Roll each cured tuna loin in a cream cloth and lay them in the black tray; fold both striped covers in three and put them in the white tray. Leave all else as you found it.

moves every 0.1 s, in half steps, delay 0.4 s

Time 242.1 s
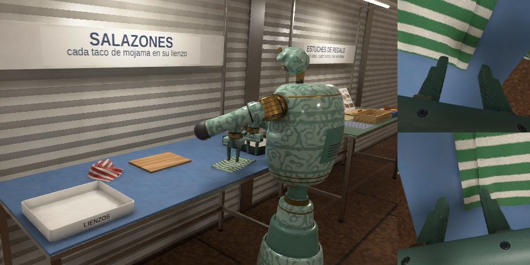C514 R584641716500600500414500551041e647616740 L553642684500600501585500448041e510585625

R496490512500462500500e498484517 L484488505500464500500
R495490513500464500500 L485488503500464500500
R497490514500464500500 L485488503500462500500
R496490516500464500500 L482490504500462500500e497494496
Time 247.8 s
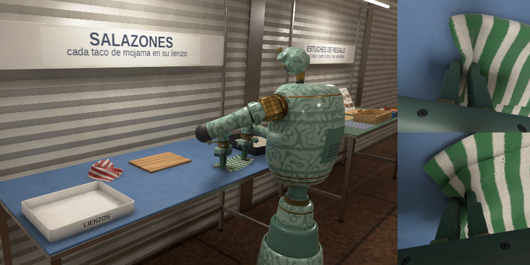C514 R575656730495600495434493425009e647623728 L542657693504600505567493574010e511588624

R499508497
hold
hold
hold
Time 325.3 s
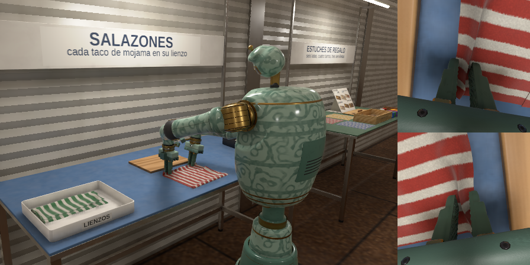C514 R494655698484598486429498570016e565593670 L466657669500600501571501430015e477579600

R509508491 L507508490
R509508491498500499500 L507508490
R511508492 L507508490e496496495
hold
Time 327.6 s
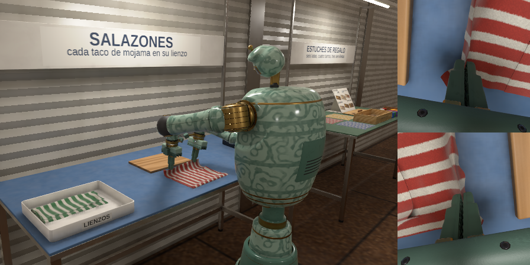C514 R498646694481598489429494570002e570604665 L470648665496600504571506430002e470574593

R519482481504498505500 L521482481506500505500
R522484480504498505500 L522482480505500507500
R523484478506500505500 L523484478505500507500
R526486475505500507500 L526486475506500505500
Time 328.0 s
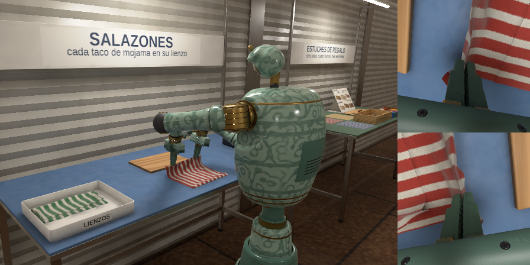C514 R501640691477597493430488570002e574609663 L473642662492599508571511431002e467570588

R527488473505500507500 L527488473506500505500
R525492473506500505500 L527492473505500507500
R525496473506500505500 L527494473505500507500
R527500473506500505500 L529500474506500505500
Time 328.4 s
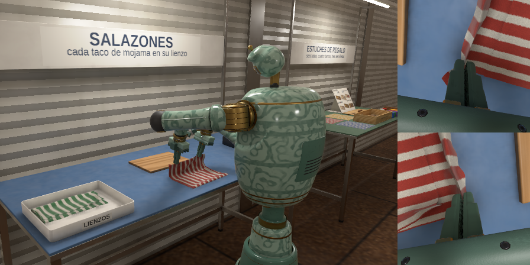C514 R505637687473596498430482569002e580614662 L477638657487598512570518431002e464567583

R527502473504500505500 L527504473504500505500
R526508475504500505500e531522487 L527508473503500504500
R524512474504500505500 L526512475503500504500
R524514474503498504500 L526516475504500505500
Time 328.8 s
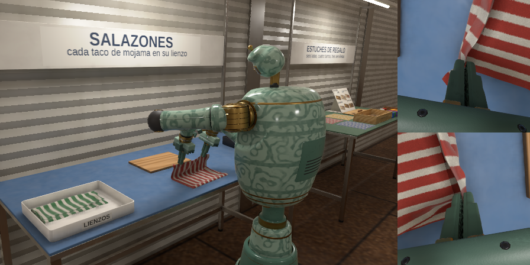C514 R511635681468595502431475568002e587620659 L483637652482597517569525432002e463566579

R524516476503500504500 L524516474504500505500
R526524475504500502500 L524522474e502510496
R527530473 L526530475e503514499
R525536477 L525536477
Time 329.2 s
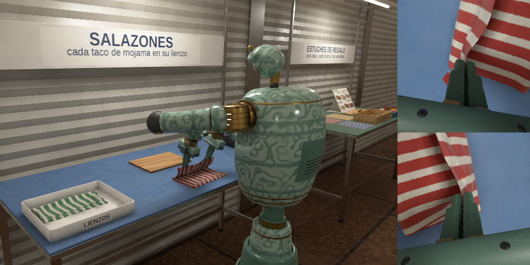C514 R517637675465593505432470567002e594625655 L489639646479596520569529433002e462567576

R519536481e531514480 L521538481
R514534487497500496500e522508493 L516534486497500496500
R511530492494500495500e511504497 L512530490496500495500
R507526495492500494500 L507526495494500495500
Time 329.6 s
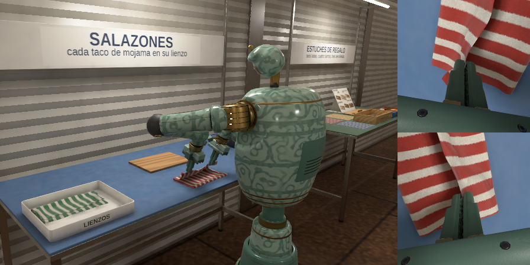C514 R522643670463593507432469567002e600629648 L494644641478595521568531434002e462570575

R505522494494500495500 L505522496494500495500
R504512497 L504512497
L501504498499500497500
hold
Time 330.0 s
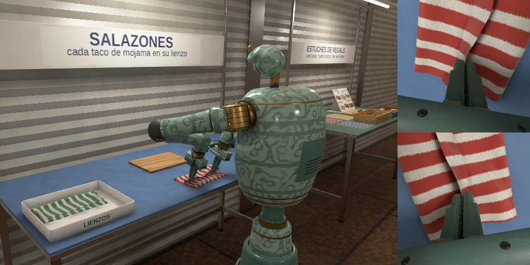C514 R525650668466594504432472568002e605631644 L497652638480596519569528433002e463574575

R501500498
R501500498499500497510 L500500500500500500510
R501500498498500490507 L504500497496500495507
R502502496499502484509 L505502496491500491512
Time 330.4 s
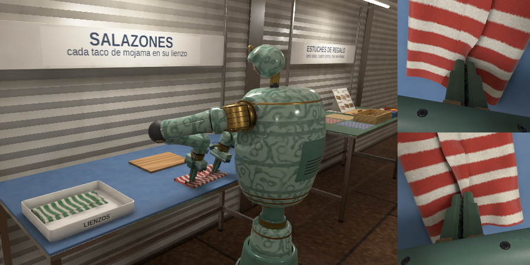C514 R525652667468595502431475568002e605631644 L498654638483597517570524432002e464576575

R503504495499502479500 L505502496488500489500
R504502493498502479508 L505500496489500487512
R505500494498502479500 L507500495489500487500
R508500493499502479508 L508500493489500490508
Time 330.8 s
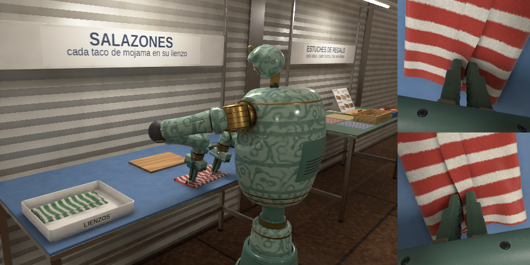C514 R525652667472596502430479568011e604631645 L498654637485598515570521432008e464576575

R508502493499502479500 L509500491489500490500
R510502494498502479500 L509500491490500488500
R511500492498500486500 L509500491493500492500
R510500489496500494500 L510500489496500495500
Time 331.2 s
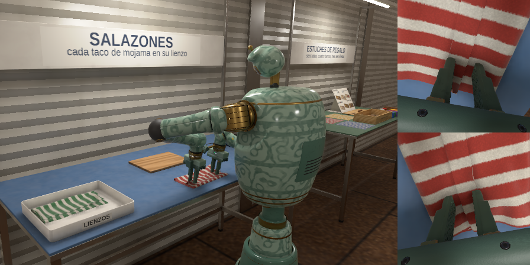C514 R526653665488599501429491570032e600628653 L499655636494600506571509430032e464575576

R511500488 L511500488497500496500
R514500487496500498500 L512500486
R514500487 L514500487498500499500
R511498488498500499500 L513500489496500498500
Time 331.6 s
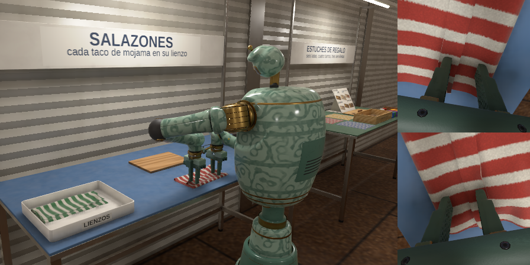C514 R528654664500600500429500570032e596624661 L501655634500600500571500430032e464574577

R510498489 L512498490
R510498489 L510498489
R509498491e506496514 L509498491
R508496493 L508496493
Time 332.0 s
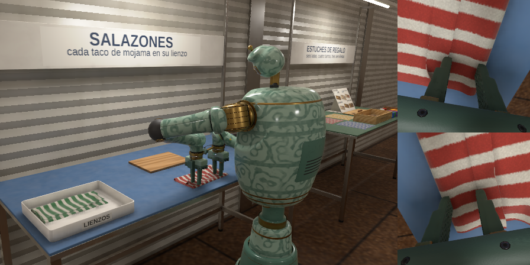C514 R531654661502600498429502570032e598625662 L503655632502600498572497430032e464574576

R508496493 L508496493
R506496492 L506496492
R505496496
L501498498
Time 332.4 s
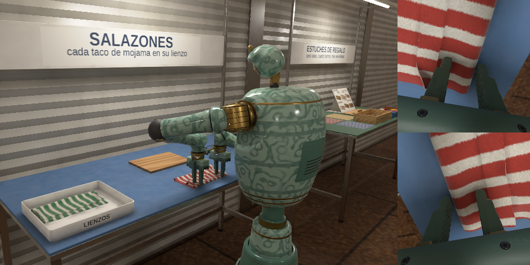C514 R533653659502600498429502570032e600625664 L505654630502600497571497430032e464574576

hold
hold
L492480494498500499500
L481460488497500496500
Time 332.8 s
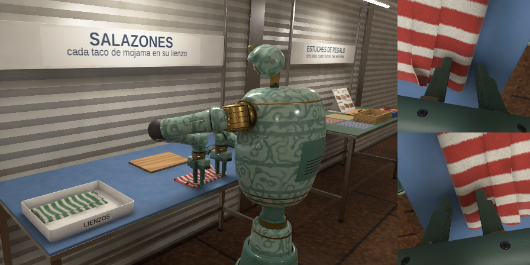C514 R534653658502600498429502570032e601625665 L506654628502600497571497430032e463574576

L477460488497500496500
L477472493497500496500
L475484501496500495500
L471494508494500495500
L467498512492500494500
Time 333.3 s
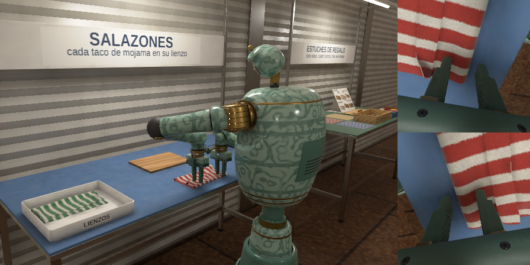C514 R534653658502600498429503570032e601625665 L504650627503600496571495430032e462571573

L465498516492500494500
L470498514494500495500
L481500511494500495500
L490508506
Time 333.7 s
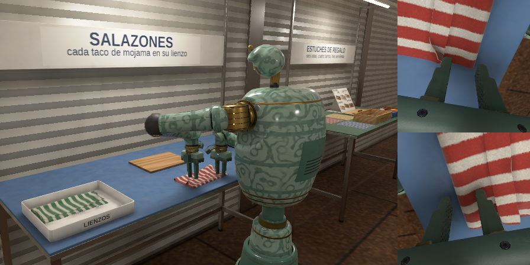C514 R534653658502600498429503570032e601625665 L498646627507600493571491430032e461568571

L497516501
L501526498
L500532500
L500530500
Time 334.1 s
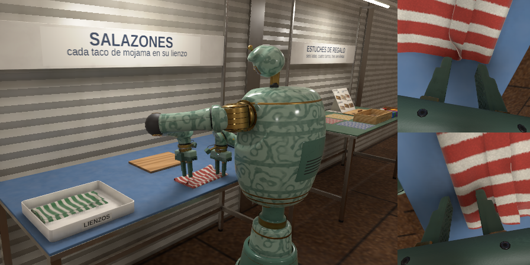C514 R534653658502600498429503570032e601625665 L492646630511599488570483431032e461568573

L501520498
L504510497
L505502494
L510498489
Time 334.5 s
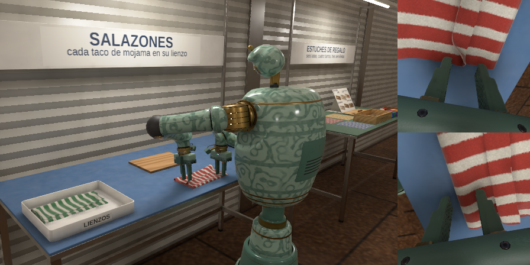C514 R534653658502600498429503570032e601625665 L492651630512598487570483431032e462571573

L514498487
L516498486
L516498486
L512498490
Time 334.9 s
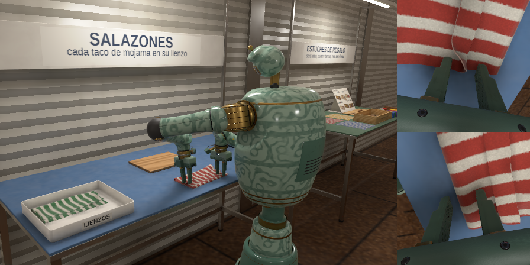C514 R534653658502600498429503570032e601625665 L492654630512598487570483431032e462573573

L510498494
L510500498
L510500503
L511500505
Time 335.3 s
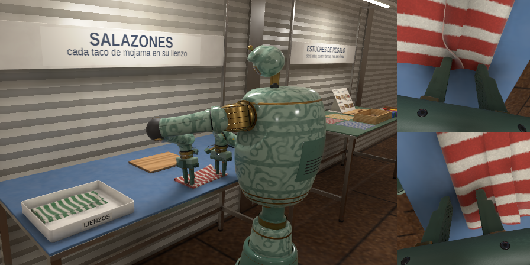C514 R534653658502600498429503570032e601625665 L495654627512599487571483431032e462573572

L512498511
L517498515
L520498517
L523500521
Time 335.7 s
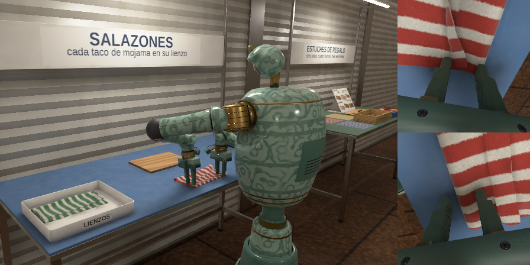C514 R534653658502600498429503570032e601625665 L497654627512599487570483431032e462573572

L523500521
L527500523
L526498524
L515498514
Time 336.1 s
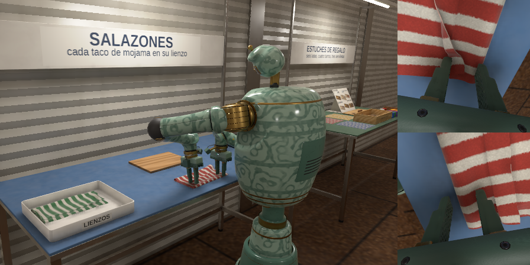C514 R534653658502600498429503570032e601625665 L501654630512599487570483431032e463573576

hold
L503500499
hold
hold
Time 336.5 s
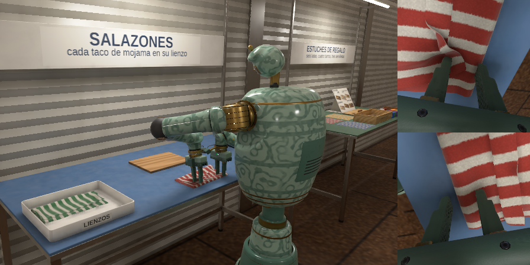C514 R534653658502600498429503570032e601625665 L507654635512599487570483431032e466574583

hold
L497504501
L495508502
L496506500
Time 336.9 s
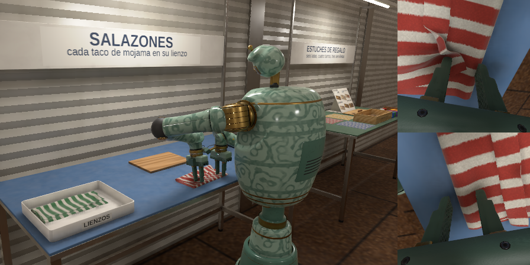C514 R534653658502600498429503570032e601625665 L507654635512599487570483431032e466574583

L497502496
L496500491
L492500485
L493500478
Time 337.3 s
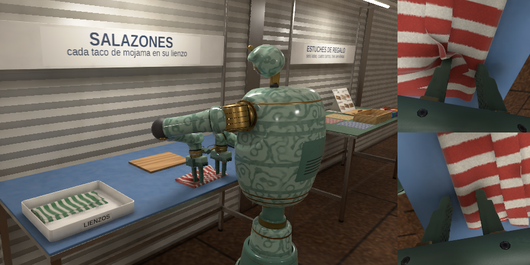C514 R534653658502600498429503570032e601625665 L506655635512599487570483431032e466575583

L495500475
L496500482
hold
hold
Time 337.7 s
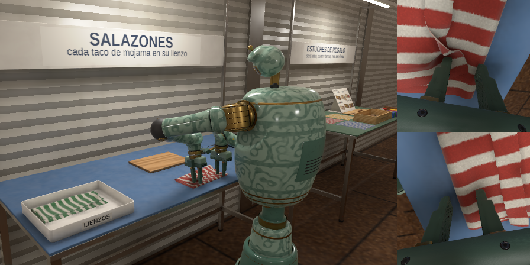C514 R534653658502600498429503570032e601625665 L505655633512599488570483431032e465575581

hold
hold
hold
L498498495
L495498488
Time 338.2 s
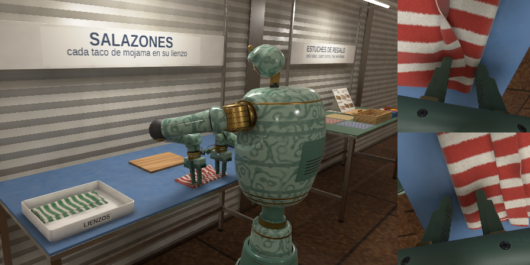C514 R534653658502600498429503570032e601625665 L504655630512599487570483431032e464574578

L492500485
L492500485
L494500486
L493500487
L496500491
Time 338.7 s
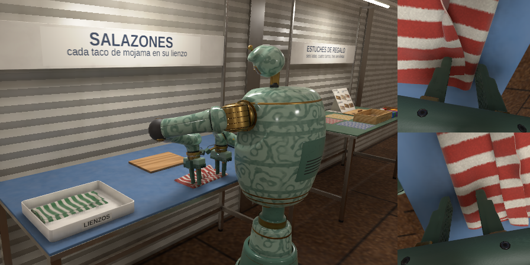C514 R534653658502600498429503570032e601625665 L503655629512599487570483431032e464574577

hold
L500498500
L500498500
hold
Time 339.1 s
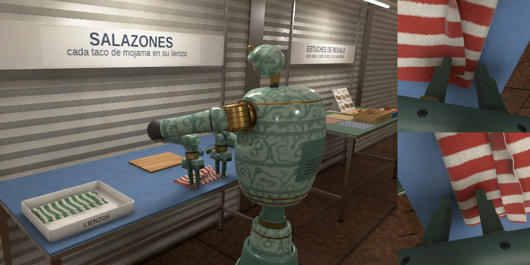C514 R534653658502600498429503570032e601625665 L502655626512599488570483431032e463574574

hold
R500496500498500499506e495494513
R497482501496500495500e488478541
R496468503493500492506e478462561
R496468507489500490500e477460553
R492474512489500490508e476466537
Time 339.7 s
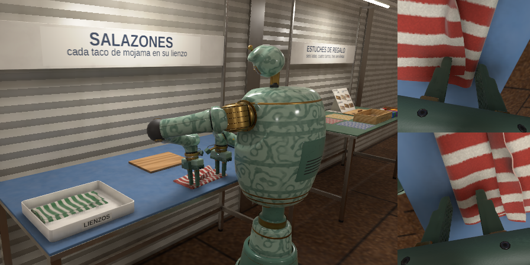C514 R534653658502600498429503570032e601625665 L501655626512599487570483431032e463574573

R479484523492500494500e474474520
R467490533495500497508
R463496537495500497500
R469500534
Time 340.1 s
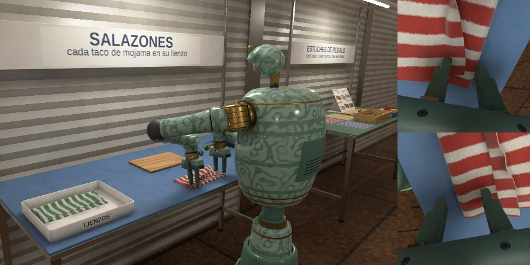C514 R533647659508599492429511570052e596616677 L501655626512599487570483431032e463574573

R481508519498500499500
R494518508
R499524502
R502524501
